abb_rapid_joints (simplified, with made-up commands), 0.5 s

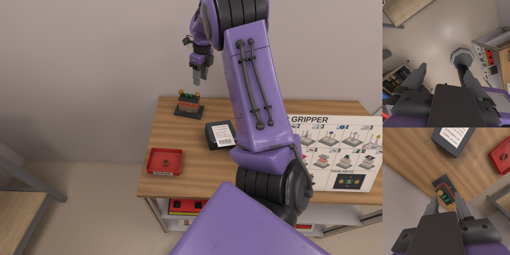R joints 143 18 -39 77 33 -75 152, 475 -572 245, 1 0 -100, -5 100 0, 42. L joints 170 -8 -42 82 53 -118 1, 403 427 509, 0 0 -100, 0 -100 0, 94. Torso joints 808. Base. Head -50 49. Camera 99 -59 671, 42 -50 -76, -77 -64 0
T_ROB_R: MoveAbsJ [142.8,17.6,-38.6,77.4,33.4,-74.8,151.9], v10, fine, tool0;
T_ROB_R: g_MoveTo 42.3;
T_ROB_L: MoveAbsJ [169.7,-8.4,-41.7,81.8,53.0,-118.1,0.5], v10, fine, tool0;
T_ROB_L: g_MoveTo 94.0;
Set_torso [808.3];
Set_base [0.0,0.0,0.0];
Set_head [-50.3,49.5];

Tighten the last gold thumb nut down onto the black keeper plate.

T_ROB_R: MoveAbsJ [143.9,16.9,-39.0,78.1,33.5,-75.9,152.3], v20, fine, tool0;
T_ROB_L: MoveAbsJ [169.8,-8.4,-41.7,81.8,53.0,-118.1,0.5], v10, fine, tool0;
Set_head [-50.2,49.5];
